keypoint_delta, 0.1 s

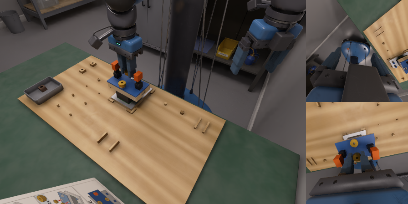R -76 348 449, 0 100 -1, -78 0 62, 24. L 284 279 384, 0 100 0, -100 0 -10, 94. Base. Camera 481, 1 74 67, 100 -2 0

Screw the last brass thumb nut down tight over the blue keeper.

R511507516484500519515500482 L500500500 B500500500
